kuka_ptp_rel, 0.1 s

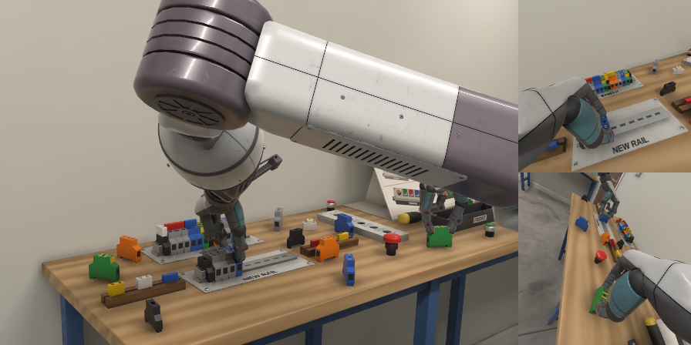R joints 117 57 -82 110 98 -55 -21, 709 -149 53, 2 3 -100, 36 93 3, 19, tips 21 28 153, 24 80 155, 9 54 82. L joints -6 116 24 112 70 -27 75, 760 372 57, 9 -33 -94, -98 -19 -3, 20, tips 22 -30 153, 23 -85 154, 9 -55 84. Torso joints 290. Camera -262 860 451, 86 -46 -20, -47 -88 2

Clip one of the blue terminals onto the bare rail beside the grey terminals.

R: GRIP(4.1)
L: PTP_REL {A1 0.21, A2 0.02, A3 -0.05, A4 0.03, A5 0.25, A6 -0.08, A7 -0.17}
L: GRIP(20.5)
